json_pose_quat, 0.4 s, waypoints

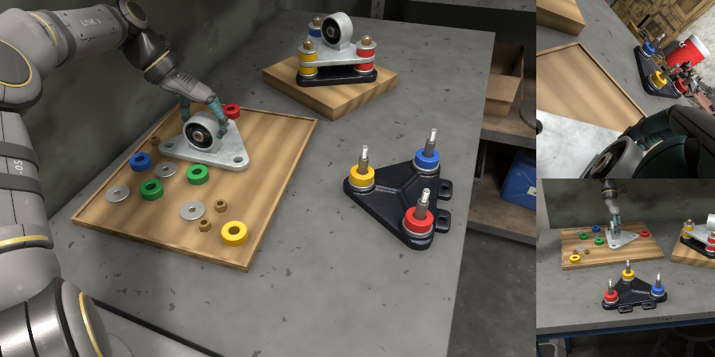R 535 151 72, 0 0 -100, 8 -100 0, 61, tips 16 2 106, 20 76 107, 2 76 106. Base. Camera 12 -246 516, 66 34 -67, 41 -91 -6
{"arm": {"position": [0.535, 0.151, 0.072], "rotation": [0.002, -0.999, -0.038, 0.000], "gripper": 0.061, "thumb": [0.016, 0.002, 0.106], "index": [0.020, 0.076, 0.107], "middle": [0.002, 0.076, 0.106]}, "base": [0.000, 0.000, 0.000]}

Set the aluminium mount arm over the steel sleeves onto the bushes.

{"arm": {"position": [0.515, 0.115, 0.114], "rotation": [0.001, -0.993, -0.121, -0.001], "gripper": 0.046, "thumb": [0.016, 0.043, 0.101], "index": [0.020, 0.055, 0.107], "middle": [0.002, 0.056, 0.102]}}
